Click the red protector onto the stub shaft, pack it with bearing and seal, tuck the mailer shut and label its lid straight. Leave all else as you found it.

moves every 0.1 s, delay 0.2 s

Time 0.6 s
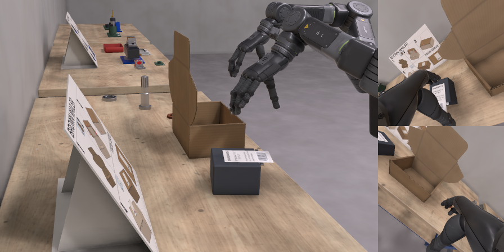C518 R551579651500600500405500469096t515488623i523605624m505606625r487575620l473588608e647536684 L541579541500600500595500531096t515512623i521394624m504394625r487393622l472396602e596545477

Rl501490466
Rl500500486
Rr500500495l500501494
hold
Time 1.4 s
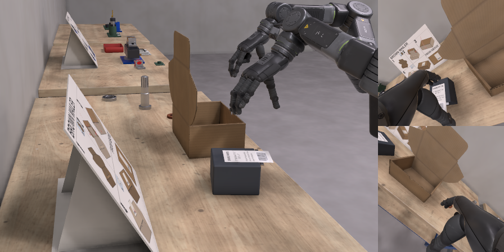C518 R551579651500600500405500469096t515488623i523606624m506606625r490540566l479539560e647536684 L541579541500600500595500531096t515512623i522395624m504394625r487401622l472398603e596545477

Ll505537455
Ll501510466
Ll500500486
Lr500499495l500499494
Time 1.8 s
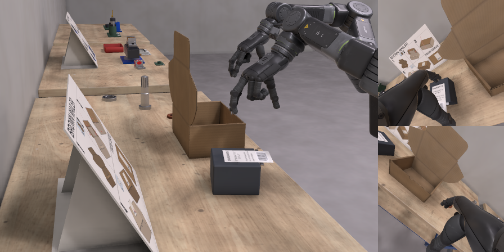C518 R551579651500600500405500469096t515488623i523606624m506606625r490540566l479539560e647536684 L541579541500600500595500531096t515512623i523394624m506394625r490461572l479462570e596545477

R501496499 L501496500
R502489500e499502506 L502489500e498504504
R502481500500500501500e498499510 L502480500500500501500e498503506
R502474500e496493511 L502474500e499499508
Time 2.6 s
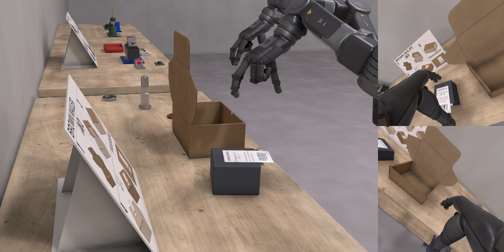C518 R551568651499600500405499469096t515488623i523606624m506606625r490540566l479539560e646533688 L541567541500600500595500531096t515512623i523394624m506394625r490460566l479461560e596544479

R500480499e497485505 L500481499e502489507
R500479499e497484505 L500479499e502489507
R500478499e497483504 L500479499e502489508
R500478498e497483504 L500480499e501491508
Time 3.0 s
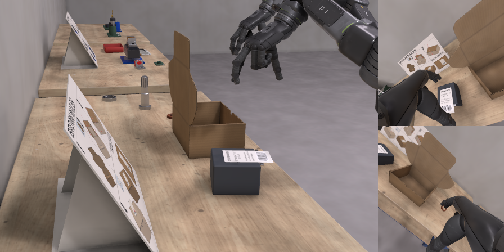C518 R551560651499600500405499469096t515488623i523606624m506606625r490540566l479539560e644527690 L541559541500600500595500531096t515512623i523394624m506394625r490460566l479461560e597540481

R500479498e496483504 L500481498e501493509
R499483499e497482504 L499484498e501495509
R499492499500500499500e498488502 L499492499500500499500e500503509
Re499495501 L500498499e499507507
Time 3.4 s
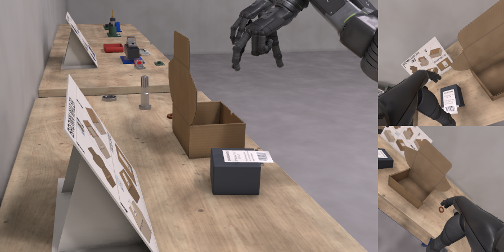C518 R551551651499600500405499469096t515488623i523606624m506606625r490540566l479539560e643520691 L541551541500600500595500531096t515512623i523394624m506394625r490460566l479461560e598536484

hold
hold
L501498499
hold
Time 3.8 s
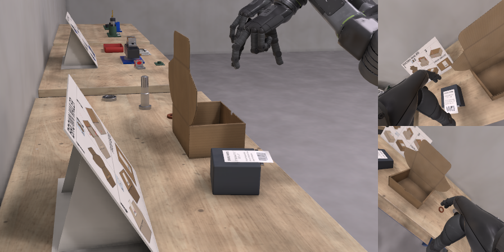C518 R550551651500600500405500469096t515488623i523606624m506606625r490540566l479539560e642517692 L541550541501600500595499531096t515512623i523394624m506394625r490460566l479461560e598538486

hold
B499497502
B498492506
B498486510
B497480513
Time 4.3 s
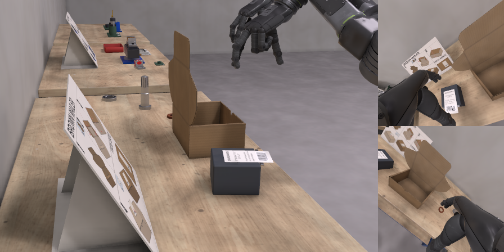C518 R550550650500600500405500468096t515488623i523606624m506606625r490540566l479539560e642517692 L541550541501600500595499531096t515512623i523394624m506394625r490460566l479461560e598538487

B496475516
B495470520
B494465523
B494461525
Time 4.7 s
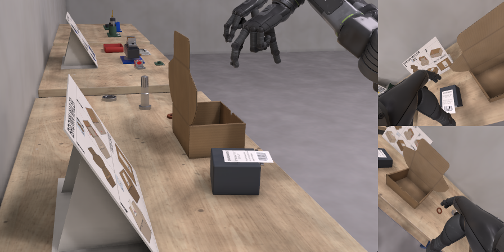C518 R545551655500600500407500464096t515488623i523606624m506606625r490540566l479539560e636517700 L540550545501600500594500535096t515512623i523394624m506394625r490460566l479461560e599538493

B493456529
B493453531
B492449534
B492447535
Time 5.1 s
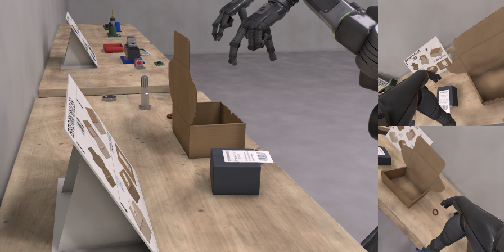C518 R535550663500600500410500457096t515488623i523606624m506606625r490540566l479539560e622517714 L539550553501600500590500543096t515512623i523394624m506394625r490460566l479461560e602538504

B492444537
B492443538
B491441539
B491441539
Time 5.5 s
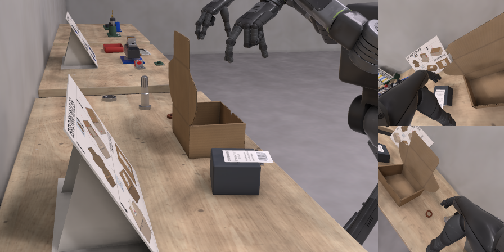C518 R520550672500600500415500447096t515488623i523606624m506606625r490540566l479539560e602517731 L536550563500600500585500553096t515512623i523394624m506394625r490460566l479461560e604538521

B491439540
B491440540
B491442539
B492442538
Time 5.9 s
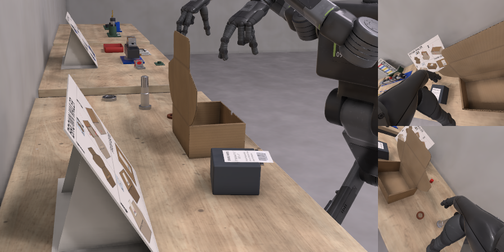C518 R502550680500600500422500437096t515488623i523606624m506606625r490540566l479539560e576517749 L532550574501600500578500563096t515512623i523394624m506394625r490460566l479461560e605538540

B492444537
B492446536
B492449534
B493452532
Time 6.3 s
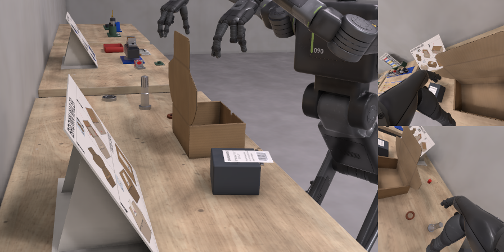C518 R485551685500600500430500429096t515488623i523606624m506606625r490540566l479539560e550517762 L526550583501600500570500571096t515512623i523394624m506394625r490460566l479461560e603538558

B493456529
B494460526
B494465523
B495469521
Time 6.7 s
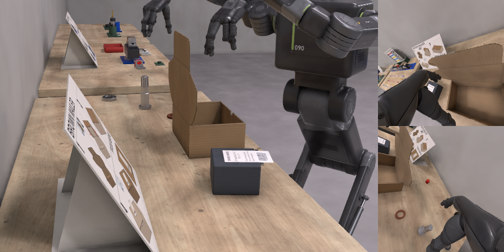C518 R470551688501600500437500422096t515488623i523606624m506606625r490540566l479539560e527517771 L521550590501600500563500577096t515512623i523394624m506394625r490460566l479461560e600538573

B496475517
B497480513
B497485510
B498490507
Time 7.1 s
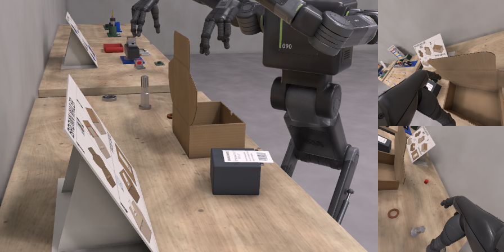C518 R461551689501600500442500419096t515488623i523606624m506606625r490540566l479539560e512517776 L518550594501600500559500581096t515512623i523394624m506394625r490460566l479461560e597538583

hold
hold
hold
hold
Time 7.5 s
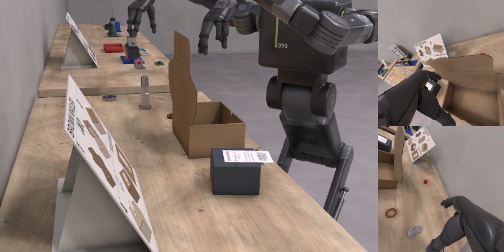C518 R458551689501600500443500418096t515488623i523606624m506606625r490540566l479539560e506517777 L517550595501600500557500582096t515512623i523394624m506394625r490460566l479461560e596538586

hold
hold
hold
hold
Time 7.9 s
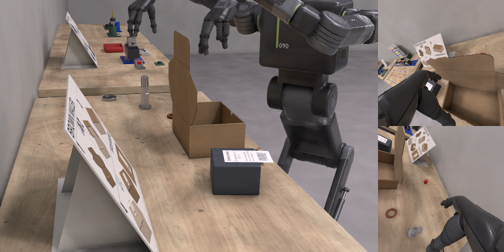C518 R459551689500600500443500418096t515488623i523606624m506606625r490540566l479539560e507517777 L517550595501600500557499582096t515512623i523394624m506394625r490460566l479461560e595538586

hold
R499504490500501500500t500505501i500492501m500495500 Lt500495501i500508501m500505500
R496510480t500510501i500486501m500489500 Lt500490501i500514501m500511500
R492518467500502500500t500511501i501486500m500488500 Lt500489501i501514500m500512500
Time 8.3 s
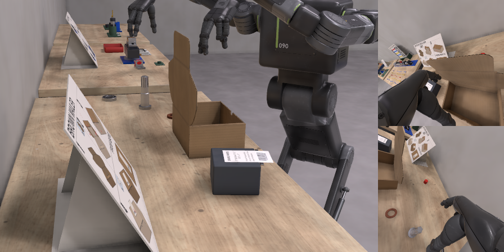C518 R458551688500600500443500418096t515488623i523605624m506606625r490540566l479539560e507517777 L517550595501600500557500582096t515512623i523395624m506394625r490460566l479461560e595538586

R490522457500503500500t500513500i501489500m500488500 Lt500487500i501511500m500512500
R490526451500503500500t500512500i500488500m500488500 Lt500488500i500512500m500512500
R489526450500503501500t500512500i500494500m500488500 Lt500488500i500513500m500512500
R488527450500503501500t500506500i500495500m500495500e462576444 L501499500t500487500i500512500m500512500
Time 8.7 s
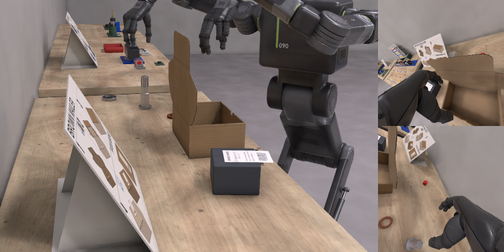C518 R455558675501600500440501420071t515503624i524587625m506591625r490540566l479539560e496522769 L517550595501600500557500582071t515497624i524413625m506409625r490460566l479461560e595538586

R488526450500504501500t500504500i500497500m500495500e473570440 Lt500489500i500512500m500512500
R490525449500504501500t499500500i500499500m500499500e483554441 Lt500490500i500511500m500512500
R491526449500503501500t500508500i500496500m500495500r500500499l500500499e489538442 Lt500491500i500505500m500512500
R490526450500503501500t500502500i500499500m500498500r500501500 Lt500491500i500504500m500505500
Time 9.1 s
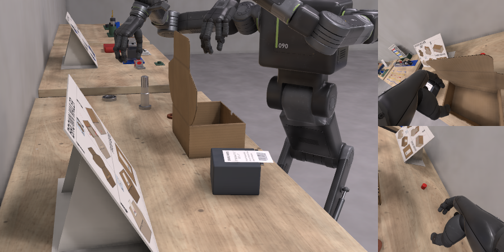C518 R449570655501600500436501423055t515512624i524580625m506582625r490540566l479539560e480549747 L516550595501600500557499582040t515482624i524429625m506425625r490460566l479461560e595538586

R489525451500503502500t501505500i500497500m500497500 Lt500497500m500504500
R489526450500503502500t500499500i500501500m500501500l501500500 Lt500496500
R489526450500503501500m500501500 Lt500496499i500503499m500504499l500500499
R489526450500503501500m500501500 Lt500498500i500501500m501501500
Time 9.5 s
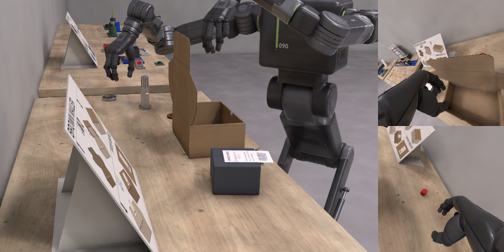C518 R444581634501600500433501426048t515516624i524578625m506579625r490541566l478539559e477563725 L517550595501600500557499582025t515474624i524434625m506433625r490460566l479461560e595538586

R489525451500503502500r500499500 Li500499500
R489525451499503502500 Lm500499500
R488525451499503501500 Li500499500l500500501
R488524454499503501500
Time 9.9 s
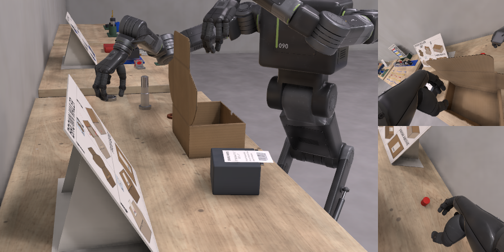C518 R439593614501600501430501429050t515515624i524579625m506580625r490540566l479539559e478568705 L517550595501600500557499582022t515472624i524435625m507435625r490460566l478461559e595538586

R489522457500503502500
R492516467
R494510478499502502500
R496503490
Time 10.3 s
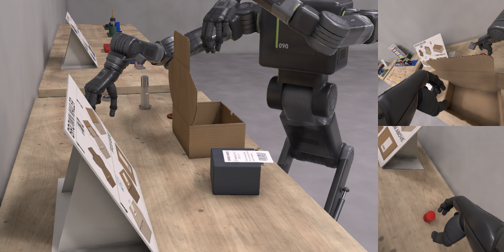C518 R434603596502600501427502432050t515515624i524579625m506580625r490540566l479539559e484568684 L517550595501600500557499582022t515472624i524435625m506435625r490460566l478461560e595538586

hold
hold
hold
hold
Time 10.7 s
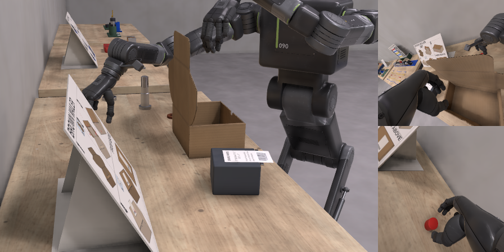C518 R433605591500600500426500433050t515515624i524579625m506580625r490540566l479539559e487567677 L517550595501600500557499582022t515472624i524435625m506435625r490460566l478461560e595538586

hold
hold
R501497501 L503499500
R502496501 L503498500
hold
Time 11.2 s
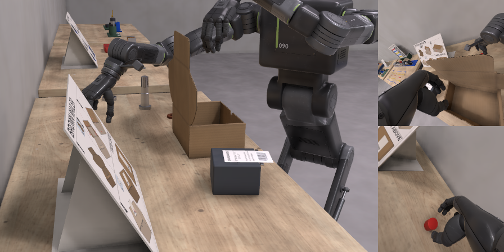C518 R432605591500600500426500433050t515515624i524579625m506580625r490540566l479539559e486567678 L517550595501600500557499582022t515472624i524435625m506435625r490460566l478461560e595538586

L502498501
hold
hold
R501508500t500501500i500499500m500499500
R501518500t500502500i500498500m500498500
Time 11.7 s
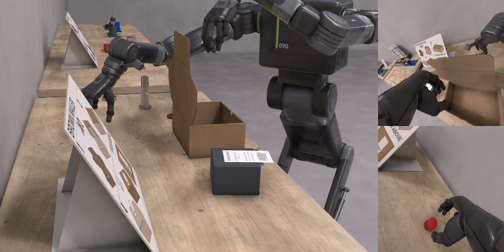C518 R433605592500600500426500433050t515515624i524579625m506580625r490540566l479539559e486567678 L517550595501600500557499582022t515472624i524435625m506435625r490460566l478461560e595538586

R501522500t500505500r500500499 L502499500
R501520500t500501500r500501500
R502517500
R502514500
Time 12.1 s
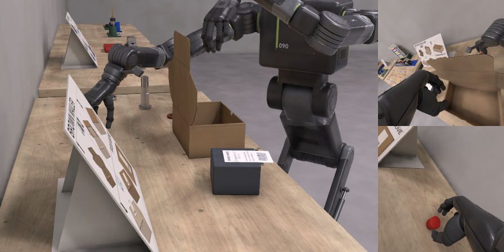C518 R432611591500600500426500433046t515517624i524578625m506578625r490540566l479539559e487569677 L517550595501600500557499582022t515472624i524435625m506435625r490460566l478461560e595538586

R502508501
hold
hold
R501498500t500502500i500497500m500497500
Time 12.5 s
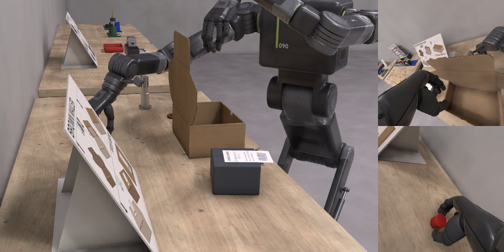C518 R432617591500600500426500433046t515517624i524577625m506578625r490541566l479539559e489571677 L517550595501600500557499582022t515472624i524435625m506435625r490460566l478461560e595538586

Rt500505500i500495500m500495500
Ri500495500m500495500
Rt500504500i500495500m500495500
Rt500504500i500495500m500495500
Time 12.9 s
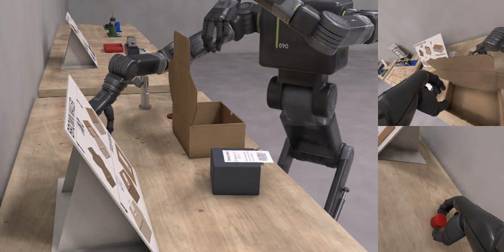C518 R432617591500600500426500433040t515520624i524574625m506574625r490541566l479539559e489571677 L517550595501600500557499582022t515472624i524435625m506435625r490460566l478461560e595538586

Rt500504500i500495500m500495500
Rt500504500i500495500m500495500
Rt500499500i500499500m500495500
Rt500503499i500498499m500499499
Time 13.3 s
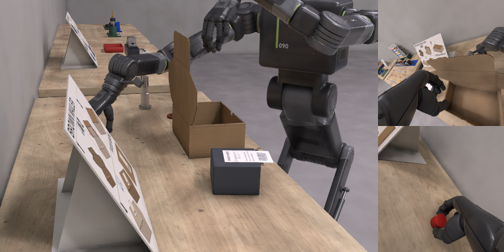C518 R432617591500600500426500433031t515523625i524569626m506568626r490541566l479539559e489571677 L517550595501600500557499582022t515472624i524435625m506435625r490460566l478461560e595538586

Rt501509498i499497499m500498499r500500498l500500499
Rt501513497i499495499m500497498r500500497l500500497
Rt501510498i499496499m500497499
Ri499495499r500500497l501500497
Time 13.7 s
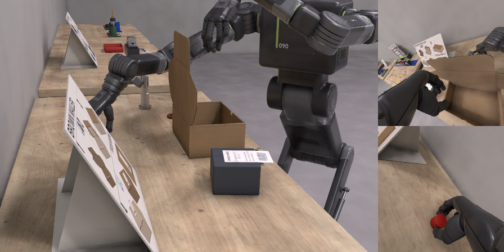C518 R432617591500600500426500433029t515524624i524568625m506567625r490541565l479539559e489571677 L517550595501600500557499582022t515472624i524435625m506435625r490460566l478461560e595538586

Rt500508499r500500497
Rl500501498
Rr499500497l500500498
hold
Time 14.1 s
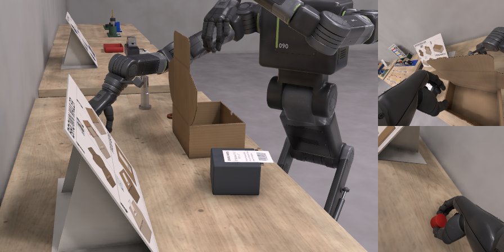C518 R432617591500600500426500433029t515524624i523568625m506567625r491540561l479539555e489571677 L517550595501600500557499582022t515472624i524435625m506435625r490460566l478461560e595538586

Ri500495499r500501497l500501498
R501493501
R502484502500499500500
R503476506497497501500t501508498r500501498l500501499
R505473515493493503500e485505534
